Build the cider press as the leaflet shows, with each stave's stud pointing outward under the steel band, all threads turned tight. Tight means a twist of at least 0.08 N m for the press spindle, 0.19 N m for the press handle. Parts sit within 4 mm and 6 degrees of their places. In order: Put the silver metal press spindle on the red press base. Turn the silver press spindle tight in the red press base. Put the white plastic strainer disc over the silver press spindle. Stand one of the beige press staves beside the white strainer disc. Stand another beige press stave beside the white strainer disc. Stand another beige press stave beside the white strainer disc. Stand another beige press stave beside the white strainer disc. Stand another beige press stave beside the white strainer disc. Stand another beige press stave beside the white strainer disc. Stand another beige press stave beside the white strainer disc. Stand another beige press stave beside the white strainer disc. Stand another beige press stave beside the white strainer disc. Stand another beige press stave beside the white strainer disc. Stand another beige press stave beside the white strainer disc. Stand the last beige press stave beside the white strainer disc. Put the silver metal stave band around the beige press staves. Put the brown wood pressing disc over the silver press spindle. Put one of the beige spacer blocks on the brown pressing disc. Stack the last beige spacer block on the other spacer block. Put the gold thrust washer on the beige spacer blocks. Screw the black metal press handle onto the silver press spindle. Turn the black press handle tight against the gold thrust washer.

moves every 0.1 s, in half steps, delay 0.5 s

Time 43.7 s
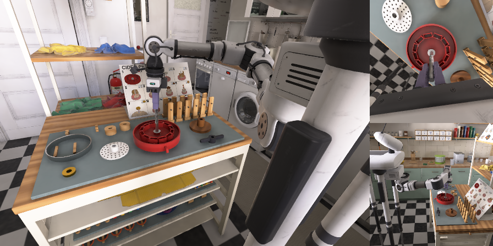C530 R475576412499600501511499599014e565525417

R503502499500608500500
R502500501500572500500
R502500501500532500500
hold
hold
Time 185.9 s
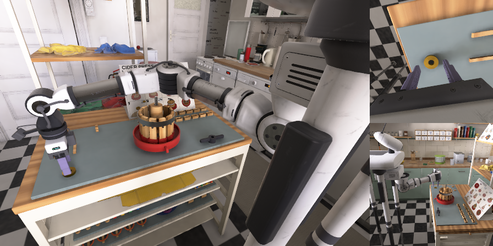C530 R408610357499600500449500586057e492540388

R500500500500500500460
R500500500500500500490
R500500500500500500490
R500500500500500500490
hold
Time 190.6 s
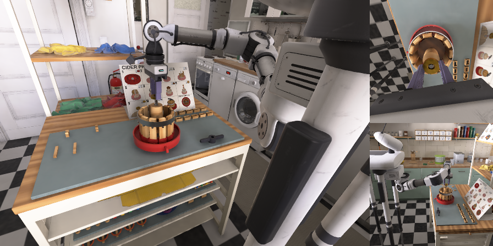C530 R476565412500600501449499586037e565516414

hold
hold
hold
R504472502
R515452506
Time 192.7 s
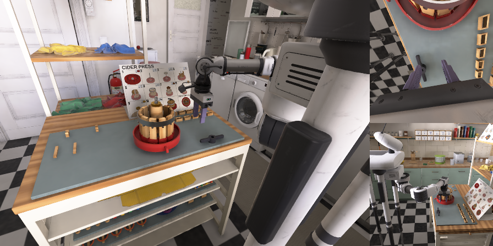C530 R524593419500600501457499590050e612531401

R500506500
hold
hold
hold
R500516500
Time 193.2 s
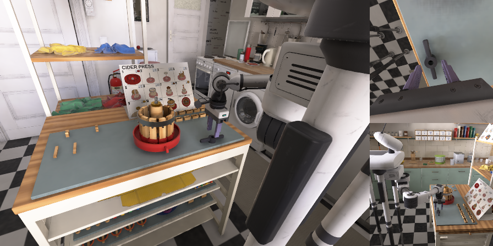C530 R538606413500600501459499591050e625537392

R501532498e504526502
R501540498e504528502
R500532500499500502460
R498520499500500500460
R498510499500500500460
hold
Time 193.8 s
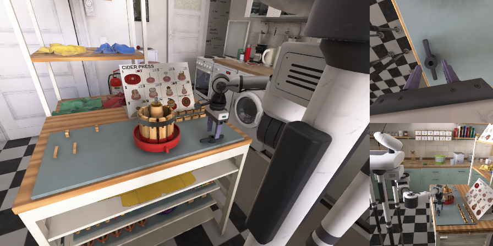C530 R538608413501600501460499592050e625537392

R502502501500500500462
hold
hold
hold
hold
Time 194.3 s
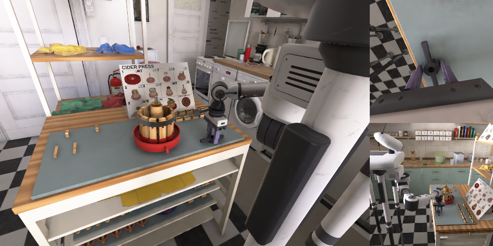C530 R538615413500600501460499592038e625542393

R495478502500494500500
R484452500500484500500
R457428500500460500500
R433420498500438500500
R419418500500424500500
R417420499500422500500
R417420499500422500500
R417420499500422500500
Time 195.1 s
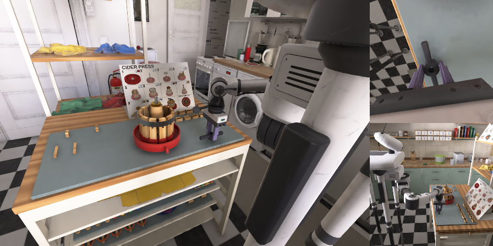C530 R537611413500600501455499590036e624540393

R414420500500422500500
R415422498500420500500
R417422499500420500500
R417422499500422500500
R416422501502422501500
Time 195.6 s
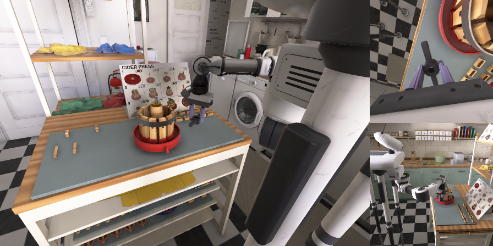C530 R516588413500600501409500541036e608532405

R415422498502422501500
R417426499502422501500
R421438499500426500500e415472502
R442478499500446500500e447472497
R467518498502468501500e476488498
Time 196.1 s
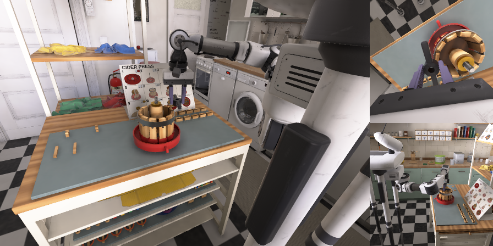C530 R495569412500600501404500473036e586526413

R488530501502486501500
R497518501
hold
hold
hold
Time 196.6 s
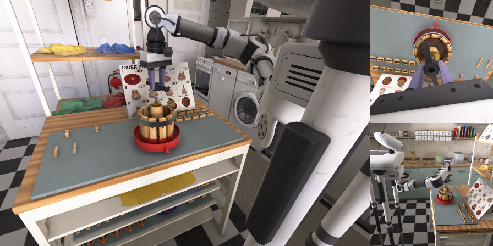C530 R476556412500600501435501424036e564520415

R503508499
R503518499498500499500
R501524498
R500522500
R500518500
R500514500
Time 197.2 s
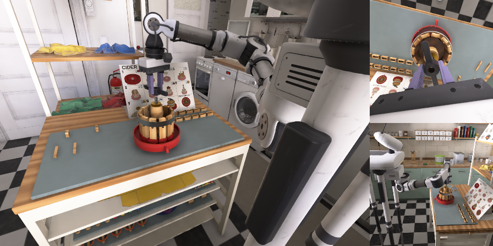C530 R476560412499600502438501422036e564521416

R501508498
hold
hold
R500500500500546500500
R500500500500590500500
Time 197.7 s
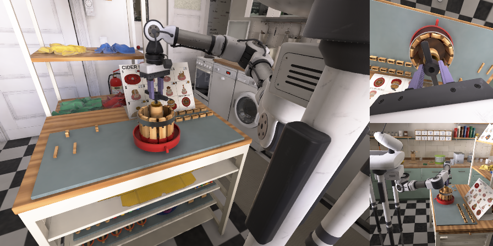C530 R476565412500600501438500422036e564524416

R500500500500614500500
R502500501500616500500
R502500501500616500500
R502502501500608500540e505488496
R502502501500572500540e499506502
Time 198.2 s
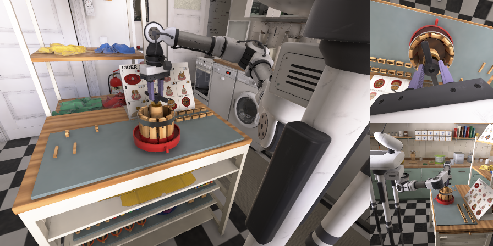C530 R476566412499600501436500423036e564524416

R502502501500530500540
R503502499500504500540
R503502499500500500540
R502502501500498500540
R502500501500498500540
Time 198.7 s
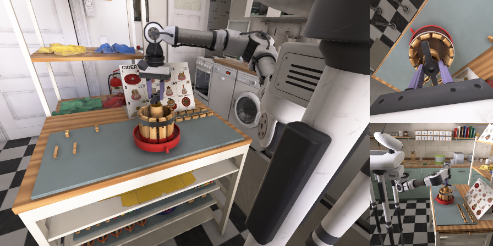C530 R476566412499600501402499519036e565517414

R500498500500498500540
R498500499500500500540
R500500500
R500500500
hold
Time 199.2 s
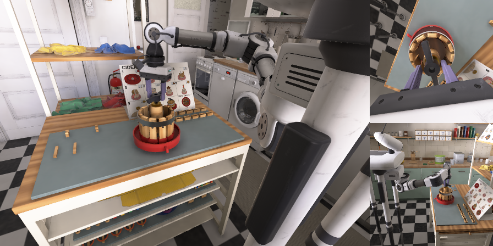C530 R476566412499600501405499532056e566518414

hold
hold
R481500492
R461500484
R441500475
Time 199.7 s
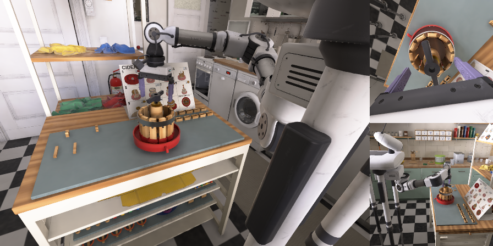C530 R476566412499600501405499532110e566518415

R434500474501500498500
R429500485
R426502503
R434504531
R446504551
R473502567
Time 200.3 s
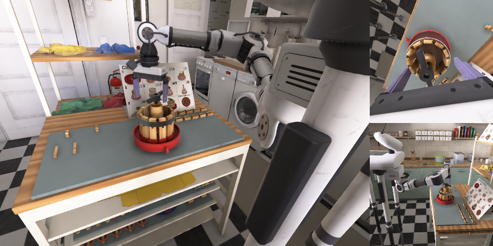C530 R469566409499600501405499532110e559518415

R500500572
R531500569
R552502555
R568500529
R573500503
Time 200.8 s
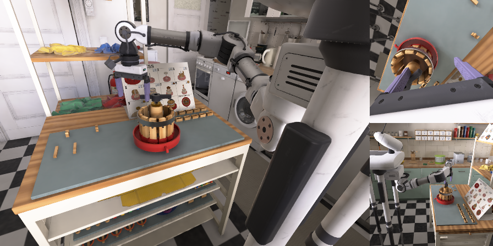C530 R453566413500600500405500532110e542519413

R567500472
R554500449
R529500432
R504498425
R471500430
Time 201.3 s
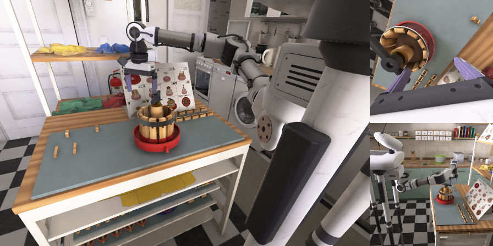C530 R460567427500600501405500532110e549520415

R449500443
R433502469
R428502495
R433502528
R444502550
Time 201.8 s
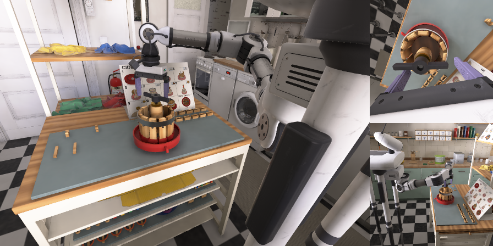C530 R471567416500600501405499532110e560518415

R469504567
R495502574
R526502570
R550500556
R567500531
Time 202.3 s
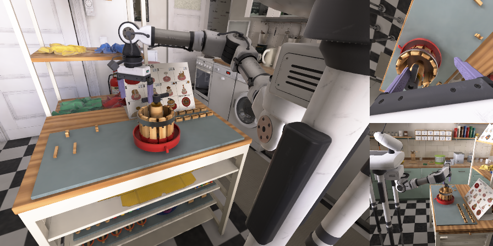C530 R457567408500600501405500532110e545518413

R573500507
R569500478
R557500453
R533500434
R507500427
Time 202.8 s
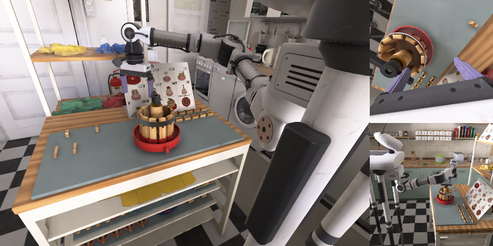C530 R456567425500600500405500532110e545521414

R477500429
R452500441
R435500465
R428502491
R431502522
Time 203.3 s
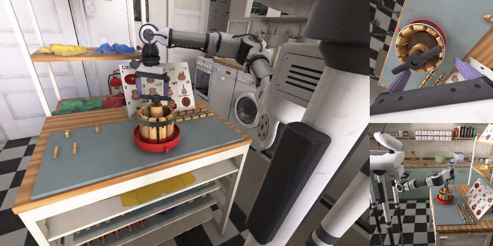C530 R471568419500600501405499532110e561519415

R442502546
R465502565
R490502574
R521502570
R546502558
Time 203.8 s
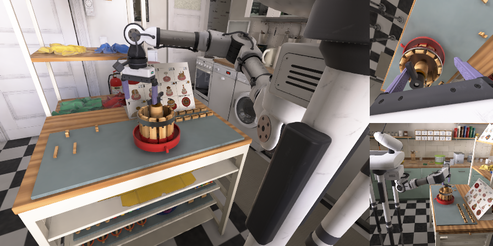C530 R460568407500600501405500532110e549518414

R565500535
R573500512
R569500480
R559500457e564484498
R537500436
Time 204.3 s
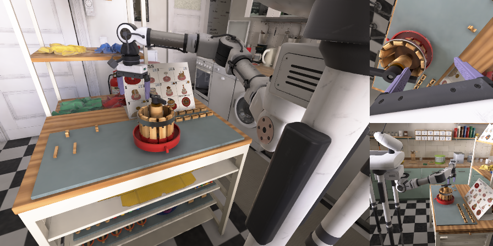C530 R452568421500600500405500532110e542521414

R512500427
R479500428
R455500440
R437500462
R428502487
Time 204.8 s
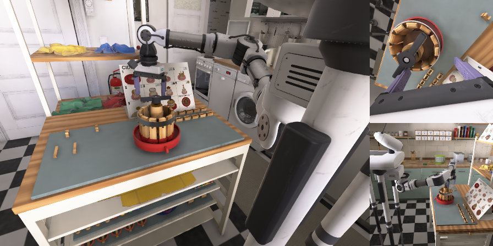C530 R469568423499600501405499532110e559519415

R430502517
R439502542
R462502563
R488502573
R518502573
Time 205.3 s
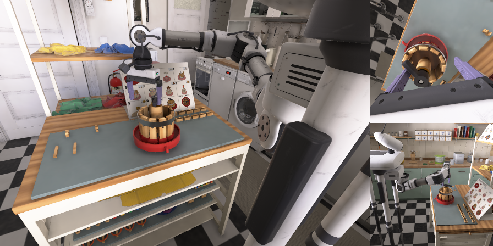C530 R465568408500600501405500532110e553517414

R541502563
R562502540
R574500514
R572498484
R562498460500500500481
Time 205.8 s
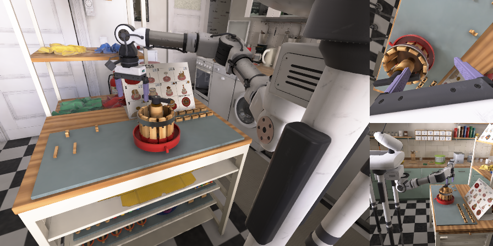C530 R452569416500600500405500532110e541520413

R538500437
R521500430500500500460
R520500445
R528498469498506499500
R524498490498538499500
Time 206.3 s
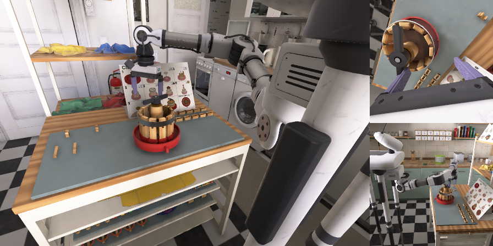C530 R466569426499600501405499532110e555520415

R511498497498572499500e511504501
R500500500500592500500e502502501
R499502502500596500500
R500500500500598500500e502502501
R500500500500598500500
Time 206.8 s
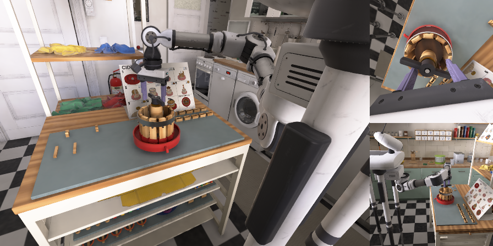C530 R474569412499600501406499533070e564517414

R500500500500596500500e497502501
R500500500500596500500e499506502
R500500500500598500500
R500500500500596500500e502502501
R500500500500582500500e500510504
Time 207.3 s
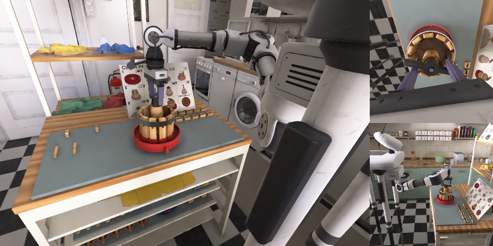C530 R476569412500600501445499583070e565516414

R500500500500564500500
R500500500500536500500
hold
R500500500500504500500
hold
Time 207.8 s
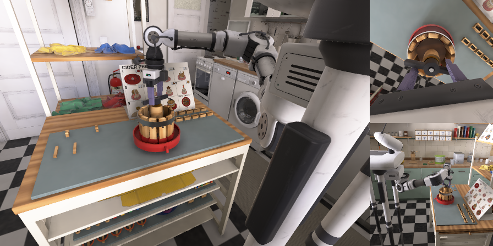C530 R475569412500600501534499594070e565517414

hold
R500498500500490500500
R500494500500478500500
R500472500500480500500
R501444498500492500513
R503416486
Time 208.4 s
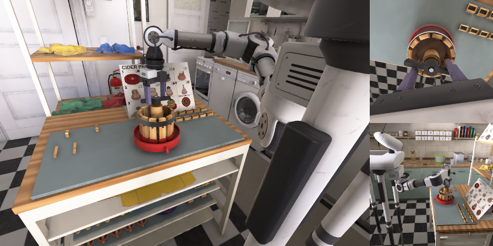C530 R475569412500600501559500580070e565517414

R507404470500500500533
R512410456
R515426451500500500526
R512448456
R509466471e499488493
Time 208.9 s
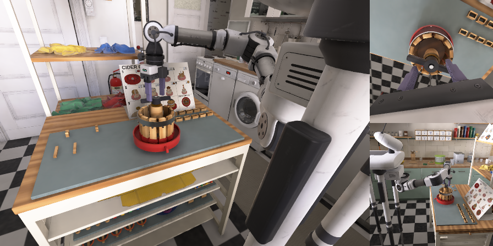C530 R476564412500600501550499587070e565516414

R504484484
R501494494
hold
hold
hold
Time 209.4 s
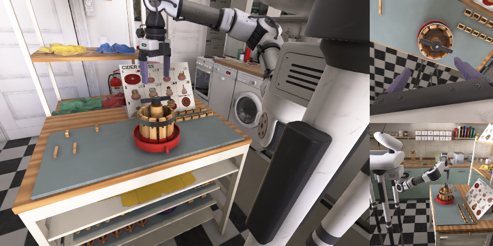C530 R478545403499600501550499587110e566506409

hold
hold
hold
hold
hold
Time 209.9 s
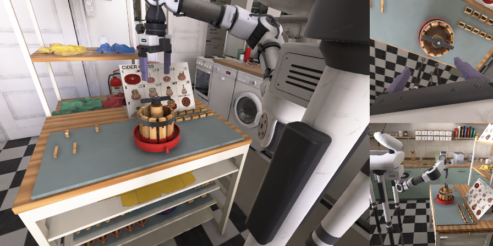C530 R479541400499600501550499587110e566505409

hold
hold
hold
hold
hold
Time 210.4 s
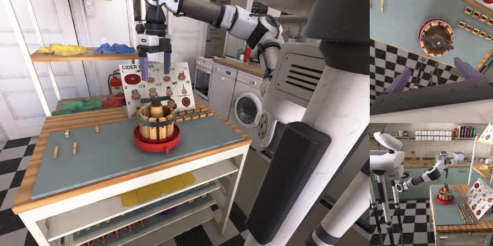C530 R479541400500600501550499587110e566505409

done
